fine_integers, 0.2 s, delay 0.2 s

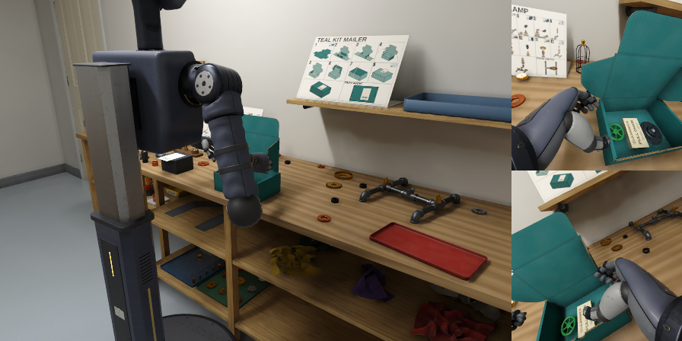R 440 -79 933, 57 65 -50, 75 -66 0, 62, tips 15 8 125, 21 86 125, 4 85 125, -13 86 121, -27 88 109. L 488 146 909, 4 -69 -72, -100 -8 2, 61, tips 15 -9 124, 21 -85 125, 4 -85 126, -13 -86 122, -27 -88 109. Base. Camera -676 -865 1381, 77 54 -33, 57 -82 -1
44012,-7869,93342,-22005,-10008,-12654,6236,1497,822,12451,2099,8581,12515,425,8534,12511,-1257,8597,12148,-2739,8762,10942,48832,14591,90923,18535,-16932,7295,6093,1536,-901,12406,2098,-8482,12540,398,-8507,12551,-1257,-8614,12167,-2748,-8813,10933,0,0,0

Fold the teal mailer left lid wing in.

43854,-9956,92103,-20968,-13314,-10104,6258,1508,809,12451,2103,8563,12516,415,8499,12510,-1252,8587,12149,-2780,8836,10942,50333,16365,92130,19951,-14410,9627,6164,1509,-892,12402,2092,-8428,12558,399,-8523,12553,-1263,-8620,12166,-2763,-8762,10954,-4,0,-1
